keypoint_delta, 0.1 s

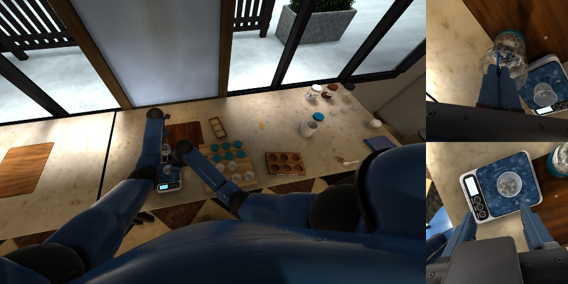R -214 763 328, -42 91 0, 0 0 100, 66. L -309 763 503, -18 98 4, 78 17 -60, 6. Base. Head -10 57. Camera 922, 0 84 54, 100 0 0

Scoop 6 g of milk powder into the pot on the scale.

R500500500 L496518499501500502510503496 B500500500 E500500
